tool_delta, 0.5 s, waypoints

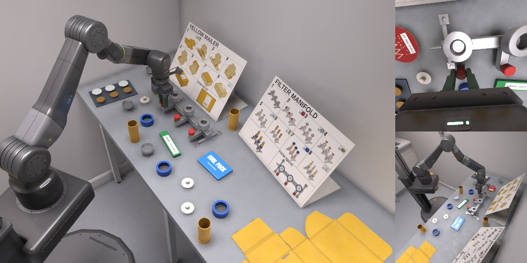R -150 1026 1194, 1 100 0, 58 0 -81, 25. Base. Camera 1087, 0 71 70, 100 0 0

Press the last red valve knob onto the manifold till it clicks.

R500500497500499500540 B500500500
